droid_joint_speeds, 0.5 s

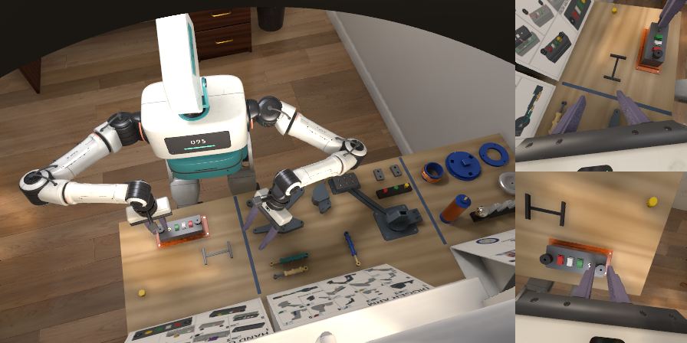R joints 101 49 -90 129 -79 92 70, 335 -173 830, 0 0 -100, 16 -99 0, 28. L joints 64 58 -50 128 -93 82 6, 416 141 851, 25 -43 -87, -86 -51 0, 75. Torso joints 206. Base. Camera 877 108 2062, -50 5 -86, 13 99 -2

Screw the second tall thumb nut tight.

[0.10, 0.00, -0.11, -0.01, 0.04, -0.07, 1.86, 0.92, 0.00, 0.00, 0.00, 0.00, 0.00, 0.00, 0.00, 0.41, -0.001, 0.000, 0.000, 0.000]
